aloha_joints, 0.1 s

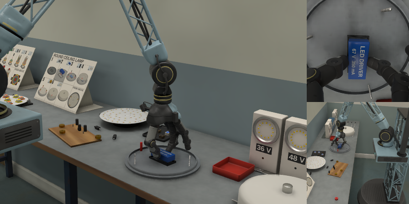R joints 22 35 -10 121 16 23 -36, 543 -280 46, 4 -1 -100, 99 -15 4, 30, tips 0 -28 175, 30 95 176, 0 26 178, -30 95 176. Torso joints 450. Camera -480 -1001 570, 77 58 -27, 61 -80 2
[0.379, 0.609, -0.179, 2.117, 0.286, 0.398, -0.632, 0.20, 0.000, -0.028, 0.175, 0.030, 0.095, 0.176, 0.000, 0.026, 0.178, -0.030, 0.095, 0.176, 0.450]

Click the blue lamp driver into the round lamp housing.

[0.385, 0.623, -0.170, 2.118, 0.292, 0.381, -0.637, 0.10, 0.000, 0.001, 0.164, 0.030, 0.095, 0.176, 0.000, -0.017, 0.157, -0.030, 0.095, 0.176, 0.450]
